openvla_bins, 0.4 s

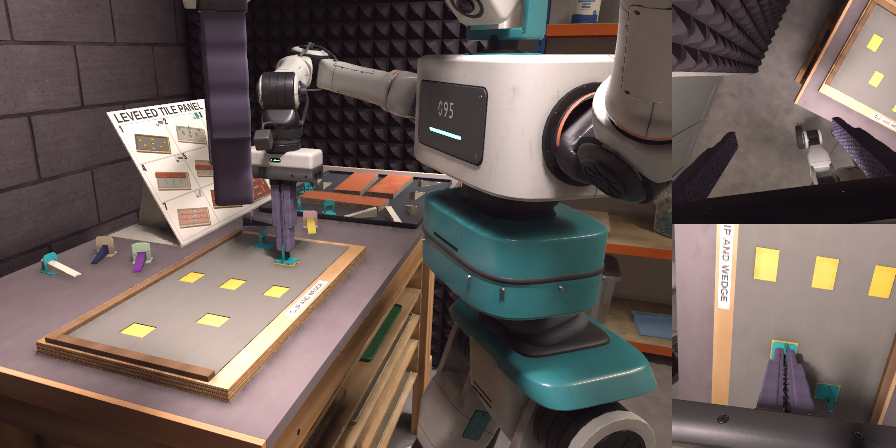R -88 33 939, 1 95 31, -93 -11 36, 3. L -84 -45 416, 0 95 31, -24 -30 92, 128. Base. Camera 1277, -1 -95 -31

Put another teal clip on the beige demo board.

128 131 129 128 128 128 68 128 128 128 128 128 128 255 128 128 128
